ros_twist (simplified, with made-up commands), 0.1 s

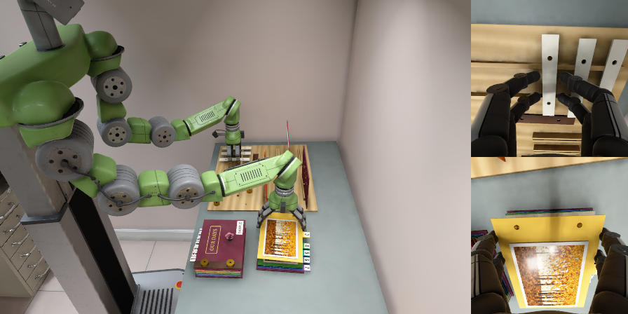R 605 -51 49, -4 2 -100, 98 -20 -4, 126, tips 18 -77 144, 18 75 145, -18 76 145, -18 -77 144. L 465 390 35, 0 0 -100, 13 99 0, 27, tips 18 21 147, 18 -21 147, -18 -21 147, -18 21 147. Base. Camera 465 -847 904, 0 82 -57, 100 -5 -7

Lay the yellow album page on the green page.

right_twist: {linear: {x: -0.002, y: -0.004, z: -0.050}, angular: {x: 0.00, y: 0.00, z: 0.00}}
right_gripper: {position: 0.121}
right_thumb: {thumb_x: 0.000, thumb_y: 0.000, thumb_z: 0.000}
right_index: {index_x: 0.000, index_y: 0.000, index_z: 0.000}
right_middle: {middle_x: 0.000, middle_y: 0.000, middle_z: 0.000}
right_ring: {ring_x: 0.000, ring_y: 0.000, ring_z: 0.000}
left_twist: {linear: {x: -0.004, y: 0.000, z: -0.009}, angular: {x: 0.00, y: 0.00, z: 0.00}}
left_gripper: {position: 0.027}
left_thumb: {thumb_x: 0.000, thumb_y: 0.000, thumb_z: 0.000}
left_index: {index_x: 0.000, index_y: 0.000, index_z: 0.000}
left_middle: {middle_x: 0.000, middle_y: 0.000, middle_z: 0.000}
left_ring: {ring_x: 0.000, ring_y: 0.000, ring_z: 0.000}
cmd_vel: {linear: {x: 0.000, y: 0.000}, angular: {z: 0.00}}
